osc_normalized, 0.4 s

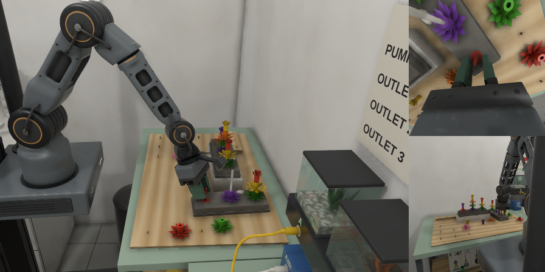R 495 -117 60, 31 -17 -93, -49 -87 0, 24. Base. Camera 386 -848 613, 14 88 -45, 99 -14 3

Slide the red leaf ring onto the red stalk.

[-0.063, 0.028, 0.232, 0.000, 0.000, 0.000, 0.49, 0.000, 0.000, 0.000]
